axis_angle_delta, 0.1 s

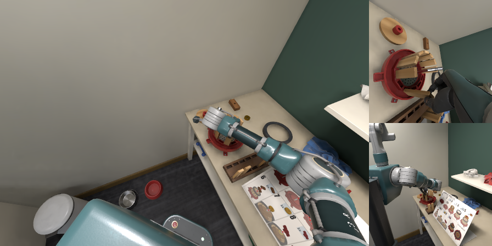R 558 -36 167, -9 -46 -88, 99 -12 -3, 0, tips 15 36 124, 16 56 125, 6 45 63, -10 42 56, -22 42 51. Base. Camera 123 26 761, 55 23 -80, 39 -92 0

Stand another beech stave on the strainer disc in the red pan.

position: 0.7 2.5 -0.1; rotation: -0.01 -0.16 -0.99 6.6; thumb: 0.2 1.3 -0.4; index: 0.2 -1.4 -0.5; middle: 0.0 0.0 0.0; ring: 0.0 0.0 0.0; little: 0.0 0.0 0.0
